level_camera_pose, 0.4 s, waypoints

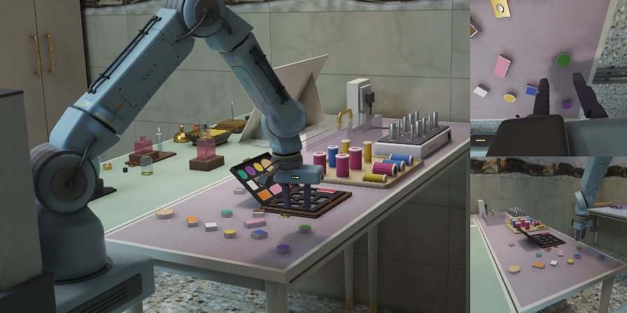R 98 505 1673, 4 99 9, 93 0 -38, 35. Camera 1375, -1 23 97, 100 5 0
R525626668504599509593500462035

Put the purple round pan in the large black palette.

R515631641500600500595500470035
